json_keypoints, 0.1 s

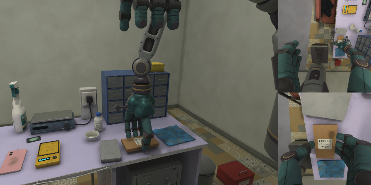R 621 -383 792, 0 1 -100, 0 -100 -1, 85, tips 0 -56 232, 37 58 234, 0 58 234, -37 58 235. L 739 -149 1300, 0 0 -100, 0 -100 0, 202, tips 0 120 232, 37 -117 234, 0 -117 234, -37 -117 234. Camera 925 339 1257, -36 -89 -29, -93 37 3
{"right": {"points": [620.8, -384.0, 912.4, 620.5, -330.0, 793.1, 620.5, -435.1, 791.8], "thumb": [0.0, -55.8, 231.8], "index": [36.8, 57.7, 234.4], "middle": [0.0, 57.7, 234.5], "ring": [-36.8, 57.6, 234.7]}, "left": {"points": [739.0, -149.3, 1420.0, 738.6, -259.9, 1299.8, 738.8, -38.2, 1300.2], "thumb": [0.0, 119.6, 231.8], "index": [36.8, -116.9, 234.5], "middle": [0.0, -116.9, 234.5], "ring": [-36.8, -116.9, 234.5]}}

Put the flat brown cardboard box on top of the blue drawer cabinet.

{"right": {"points": [622.7, -396.3, 954.4, 622.1, -349.7, 835.0, 622.1, -439.9, 833.9], "thumb": [0.0, -45.0, 229.9], "index": [36.9, 52.2, 233.6], "middle": [0.0, 51.1, 233.7], "ring": [-36.9, 51.0, 233.9]}, "left": {"points": [738.5, -149.0, 1420.2, 738.3, -259.8, 1300.1, 738.5, -38.1, 1300.3]}}
